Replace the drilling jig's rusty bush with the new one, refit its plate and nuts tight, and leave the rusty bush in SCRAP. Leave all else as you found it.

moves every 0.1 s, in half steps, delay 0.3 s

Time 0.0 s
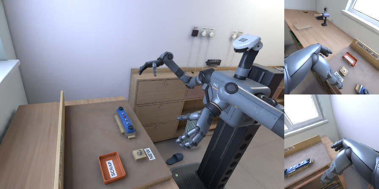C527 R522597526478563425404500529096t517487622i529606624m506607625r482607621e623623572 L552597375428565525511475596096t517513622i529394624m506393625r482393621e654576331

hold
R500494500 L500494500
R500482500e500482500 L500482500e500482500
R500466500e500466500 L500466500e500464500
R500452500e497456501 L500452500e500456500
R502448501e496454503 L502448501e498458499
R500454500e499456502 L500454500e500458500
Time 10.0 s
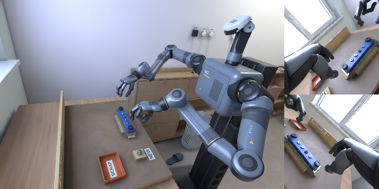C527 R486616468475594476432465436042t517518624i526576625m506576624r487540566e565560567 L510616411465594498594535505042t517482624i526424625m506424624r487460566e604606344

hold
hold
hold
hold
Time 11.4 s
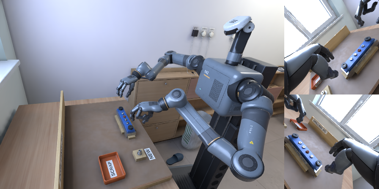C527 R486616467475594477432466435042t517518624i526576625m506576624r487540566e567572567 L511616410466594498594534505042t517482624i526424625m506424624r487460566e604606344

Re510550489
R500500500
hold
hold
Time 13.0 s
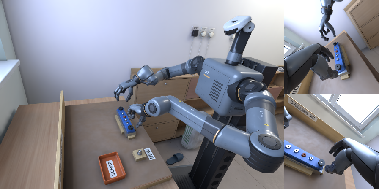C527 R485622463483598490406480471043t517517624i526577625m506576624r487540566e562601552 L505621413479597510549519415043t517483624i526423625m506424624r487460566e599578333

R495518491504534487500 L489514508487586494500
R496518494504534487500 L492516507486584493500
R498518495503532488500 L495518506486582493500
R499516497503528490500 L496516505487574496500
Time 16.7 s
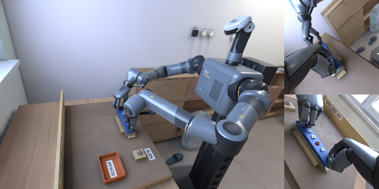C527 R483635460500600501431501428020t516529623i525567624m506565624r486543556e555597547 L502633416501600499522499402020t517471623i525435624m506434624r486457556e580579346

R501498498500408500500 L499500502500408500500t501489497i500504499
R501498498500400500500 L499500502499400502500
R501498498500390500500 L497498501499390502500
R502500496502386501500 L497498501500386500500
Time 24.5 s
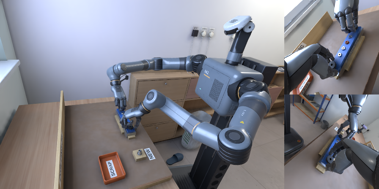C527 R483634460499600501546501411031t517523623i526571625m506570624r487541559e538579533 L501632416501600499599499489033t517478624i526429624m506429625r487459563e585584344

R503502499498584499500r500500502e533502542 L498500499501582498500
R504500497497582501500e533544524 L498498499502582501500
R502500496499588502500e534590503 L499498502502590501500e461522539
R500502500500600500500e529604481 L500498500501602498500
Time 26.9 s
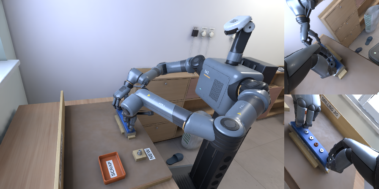C527 R483634460500600501431501427021t518528623i525566624m506565624r487540560e553591549 L501632415501600499523499403021t517472623i525433624m506435624r487460559e577577348

R498496499500414500500 L499498502502414501500r500499499
R498496499497412501500t499508498r500501499 L499498502500414500500
R498496499497402501500 L499498502500404500500
R500496500500390500500 L499498502497390501500
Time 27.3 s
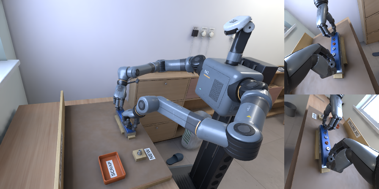C527 R483634460500600501491501400021t518529623i525566624m506565624r487541558e548585546 L501632415501600500579499438021t517472623i525433624m506435624r487459558e586575340

R499498497500384500500 L500496500497382501500
R499498497500384500500 L498496499497384501500
R501498498500394500500e472462391 L498496499498396499500e448530577
R504498497502412501500e481454415 L500496500498414499500
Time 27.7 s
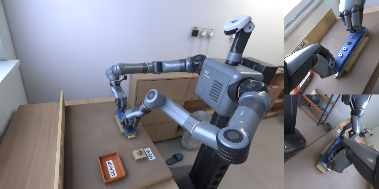C527 R483634460500600500554500416021t517529623i525566624m506565624r487542557e538584529 L501632416501600500600499498021t516472623i525433624m506435624r487458557e584584344

R501496498502448501500 L500496500496448500500
R501496498500480500500 L501496498496480498500
hold
R503498499
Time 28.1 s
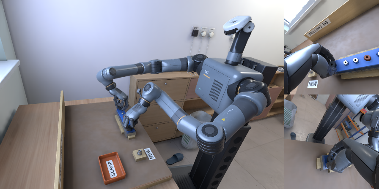C527 R483634460500600500598500482021t517528623i525565624m506565624r487542557e532577507 L501632416500600501570500572021t516472623i525434624m506435624r487458557e574592359

L501496498500500500500
hold
L503498499
hold
hold
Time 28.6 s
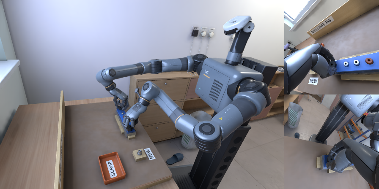C527 R483634460500600500599500486021t517528623i525565624m506565624r487542557e532576505 L501632416500600500567500575021t517472623i525434624m506436624r487458557e573593362

hold
Rt501508498i500496499r500501500 Lt502491498r500499499
R501498498t500504499i500498500m500498499 L501496498t501496499i500502499m500502499
Rt500499500i500501500m500501500r500499500e497488496 Lt499500500i500499500m500499500r500501500
R501498498500506500500i500501500r500499500 L501498498500506500500t499501500r500501501
R501498498500534500500t500498500i500502500m500502500 L501498498500534500500t500501500i500498500m500498500
R501498498500566500500t500498500i500502500m500502500e507506570 L501500498502566501500t500502500i500497500m500497500
R503498499500592500500t500497500i500502500m500503500 L502500501502592501500t500503500i500497500m500496500
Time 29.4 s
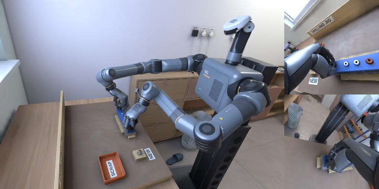C527 R483634460500600500599500486022t517527623i525566624m506566624r486543557e531575505 L501632416500600500567500575023t517473623i525433624m506435624r486457556e573593361

R502498501501610498500 L502500501500610500500e551462425
R501498503498616499500i500500499 L502500501500616500500
R501498503498614499500i500501500m500502500r500499503 L502498501502614501500m500498500r500501504
R502498501498604499500t500499500r500499505 L502498501504606500500i500499500r500501505e521442466
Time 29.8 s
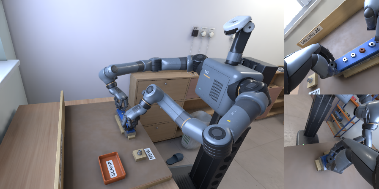C527 R483634460499600501583501444027t517525623i525569624m506568624r487542557e533576518 L501632415500600500592500539028t517476624i526430624m506432624r487458557e579589351

R500500500497592501500i500502501r500498506 L501498498504594500500r500501505
R500502500497588501500r500499506 L499498497502586501500r500501505
R500502500498586499500r500500505 L498500499502584501500t500501500r500501504
R501500498498582499500e528522529 L498500499503582499500r500500503
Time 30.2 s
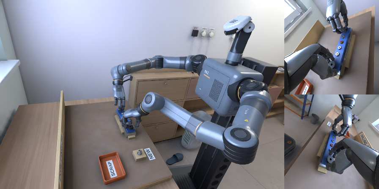C527 R483634460500600501514501401030t517523623i526570624m506570624r487541559e542576541 L501632416501600499590499457031t517477623i526429624m506429624r487459560e586579341

R502502496500586500500e532572513 L498498499500588500500r500500502
R501502498500596500500r500500501e528600491 L499498502500598500500e451526552
R499500502499606502500 L499500502501606498500
R498502504502612501500 L500502500501612498500
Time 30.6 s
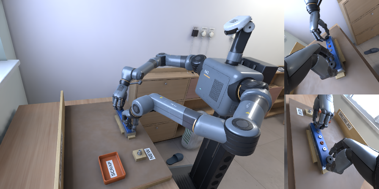C527 R483634460501600500451501413031t517523623i526571625m506571624r487540566e549576551 L501632415500600500546500411032t517478623i526429624m506429624r487460566e582572342

R497500501502610501500 L500500500500610500500t500499500
R498500499502598501500t501504500i500498500m500498500r500500499 L502500501500596500500t500495500i500502500m500502500r500500499
R501500498502574501500t500503500i500496500m500497500r500499500 L502500501498574499500t500496500i500503500m500503500r500499500
R502500501502538501500t500504500i500495500m500496500r500500501 L501500498496538498500t500496500i500504500m500504500r500500501
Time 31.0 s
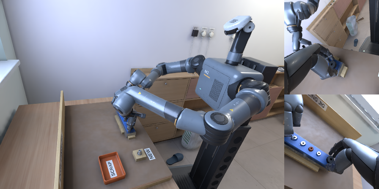C527 R483634460501600500404501472031t517523623i526571625m506571624r487540567e551593546 L501632415499600500470500405033t517478623i526429624m506429624r487460567e570577357

Rt500499500i500495500m500496500r500500501 Lt500496500i500504500m500504500r500500501
Rt500499500i500499500m500498500 Lt500501500i500504500m500504500
Rt500503500i500499500r500500499 Lt500499500i500499500m500499500
R500500500501498498500t501508499i500498499m500499499r500500497 L499500502500498500500t501495499i500501500m500501500r500500498
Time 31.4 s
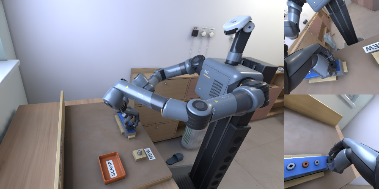C527 R483634459500600499403500525026t517525623i525568625m506568624r487540567e548600534 L501632416500600501425500434026t517474623i526431624m506432624r487459567e561576372

R501500498500486500500t500506499 L500500500500486500500t501491498i500503499m500502499r500500497e505494485
R500500500500456500500i500497499m500499500r500500497 L500500500500456500500t501490498m500504499
R500500500500424500500t501505499m500499500r500500497 L502500501500426500500t501490498i500505499m500505499r500500497
R500498500502402501500t501506499i500497500r500500497e521458568 L502498501500402500500r500500497
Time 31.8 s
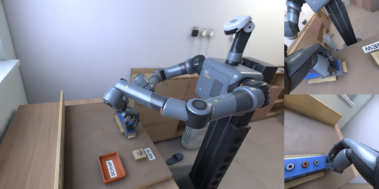C527 R483634459500600500403500526024t517526623i525566625m506566624r487540566e548600534 L501632416500600500425500434024t517473624i525433625m506433624r487460567e561575372

R501498503499390502500t500507499m500498500r500500497 L502498501500390500500i500505499r500500497
R499498502497388501500t500508498i500497499m500497499r500500497e506438547 L502500501500390500500r500500497e570488414
R500498500497394501500t500509498i500496499e484410528 L500500500499396502500r500500497
R499498502499404502500t500509498i500495499m500496499r500501497e472408507 L500500500499404502500
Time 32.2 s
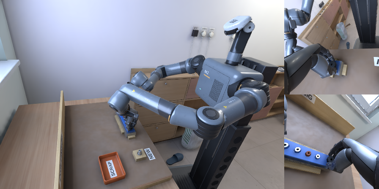C527 R483634459501600501403501475022t517527623i525565624m506565624r487540562e551594545 L501632415500600499468500405021t516472623i525434624m506435624r487460563e569576358

R496496503500414500500t501510498 L502498501502412501500r500499497e541492464
R497496501498418499500m500495499 L502498501502418501500
R498496499498414499500t500509498i500494498m500495498r500501499 L499498502500416500500
R498496499497412501500 L499498502500414500500m500504498r500499499
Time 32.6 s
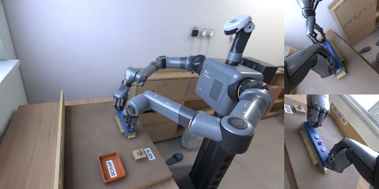C527 R483634460500600501450501413021t517528623i525565624m506565624r487540559e549578551 L501632415500600499545499411021t516472623i525434624m506435624r487460559e582572343

R498496499499404502500 L499498502499406502500
R498494499500392500500 L500498500499394502500
R498496499500386500500e450488383 L498496499498386499500
R499496497500384500500 L498496499498382499500
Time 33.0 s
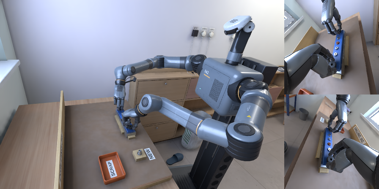C527 R483634460500600501503501400020t518528623i525565624m506565624r487542557e543578542 L501632415501600500585499447021t516472623i525434624m506435625r487459557e586576340

R501496498500392500500e472474382 L498496499497392501500
R501496498500406500500 L499496497496406500500
R501496498502436501500 L501496498496436500500
R501496498502472501500 L501496498496472498500
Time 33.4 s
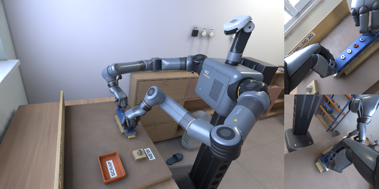C527 R483634460500600500581500442020t518528623i525565624m506565624r487542557e533577519 L501632416501600501593499536021t516471624i525434624m506435624r487458557e579587350

hold
hold
L503500499500500500500
hold
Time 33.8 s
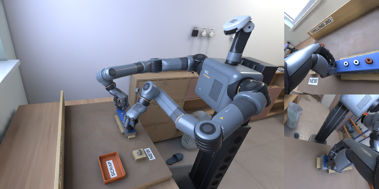C527 R483634460500600500599500486020t517528623i525565624m506565624r487542557e531574505 L501632416500600501567500575021t516472624i525434624m506435624r487458557e573592361

L501498498
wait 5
Rt499508498i500495499r500501499 Lt502491498m500503499r500499500
R501498498t499504499i500498499m500498499 Lt501496499i500502500m500501500
R501500498t500499500i500501500m500501500r500499500 Lt500501500i500499500m500499500r500501500
R501500498500506500500m500501500r500499501 L501498498500506500500i500499500r500501500
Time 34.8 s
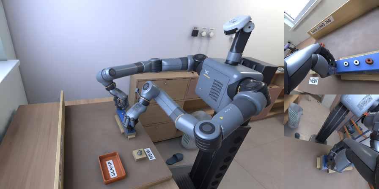C527 R483633460500600500599500486020t517528623i525565624m506565624r487542557e531574505 L501632416500600500566500575021t517472624i525434624m506435624r487458557e573592361

R501500498500534500500t500498500i500502500m500502500 L499498497500534500500t500502500i500498500m500498500
R501500498500566500500t500498500i500502500m500502500 L500500500500566500500t500502500i500498500m500497500
R503500499500594500500t500496500i500503500m500504500 L502500501502594501500t500503500i500496500m500496500e545468429
R502498501498608499500t500497500i500503500e527512619 L502500501502610501500t499503500i500498500
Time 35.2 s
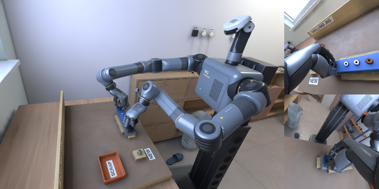C527 R483634460500600500599500484023t517527623i525566624m506566624r487542557e531574505 L501632416500600500568500574024t517474624i525433625m506434624r487458557e573591361

R501498503498616499500i500502500 L503500499502616501500m500498500
R502498501498614499500m500501500r500499503 L504500500502614501500r500501504
R502500501498604499500m500501500r500499505e545488595 L502498501502606501500i500499500m500499500r500501505e521444466
R502500501498592499500i500501500r500498506 L500498500502592501500m500499500r500500507
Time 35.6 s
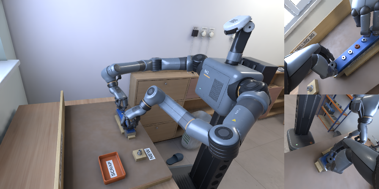C527 R483634459499600501569501428030t517523623i526570624m506569624r487542557e535577524 L501632415501600500598500518030t517477624i526430625m506431624r487458557e581585347

R501502503498586499500r500500506 L498500499503586499500r500500506
R502504501498584499500r500500504 L498500499503584499500r500501505
R503502499498582499500r500500503e527514531 L498498499503582499500
R502502496499588502500e529564514 L498498499502588501500
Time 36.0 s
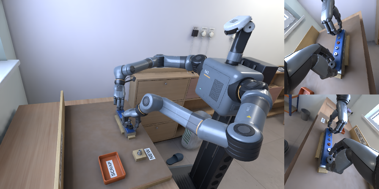C527 R483633460500600501497501400031t517523623i526571624m506571624r487540562e544575545 L501632415500600499582499442032t516478624i526429625m506430624r487459562e586575340

R501502498499596502500e528606491 L499498502502598501500e451528552
R499502502500606500500e518602471 L499500502501606498500t501500500
R496502503500612500500 L499502502501612498500
R497502501500610500500 L499500502500610500500t500497500i500501500
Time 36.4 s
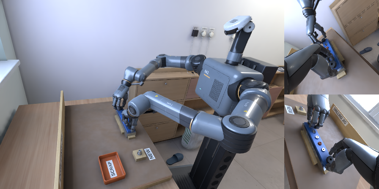C527 R483633460501600501445501417032t517523623i526571624m506571624r487540566e550579551 L501632415500600499539499408033t516478624i526429625m506429624r487460566e580572344

R499504502500598500500t500505500i500498500m500498500r500500499 L502500501498596499500t500493499i500503500m500502500r500500499
R502500501502574501500t500504500i500497500m500497500r500500501 L500498500498572499500t500495500i500504500m500503500r500499500
R503500499503538499500t500504500i500496500m500496500 L501500498498538499500t500495500i500505500m500504500
Rt500498500i500496500m500496500r500500501 L503500499t500501500i500505500m500504500r500500501
